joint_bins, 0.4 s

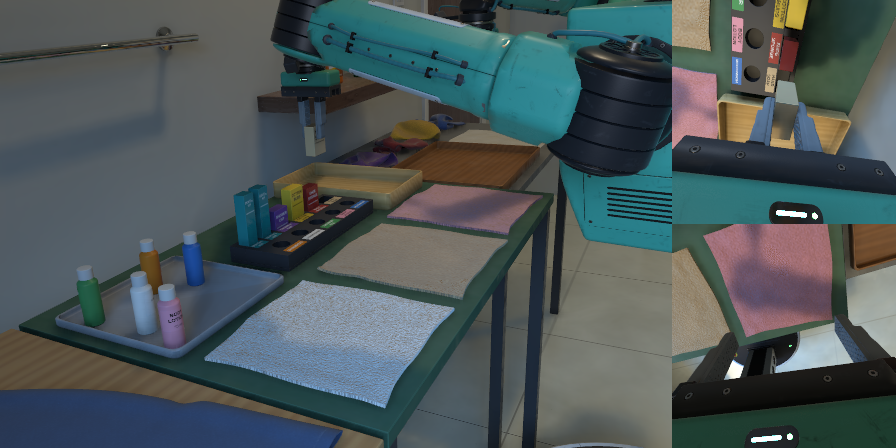R joints 114 60 -92 126 -69 98 -112, 431 -257 989, 0 0 -100, 0 -100 0, 110. L joints 105 0 -103 56 109 -88 150, 694 -59 931, 0 0 -100, 99 11 0, 22. Torso joints 493. Base. Camera -68 942 1173, 55 -77 -33, -82 -57 -6

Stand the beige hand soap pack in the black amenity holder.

128 128 128 128 128 128 128 255 109 121 125 122 117 141 130 41 128 128 128 128
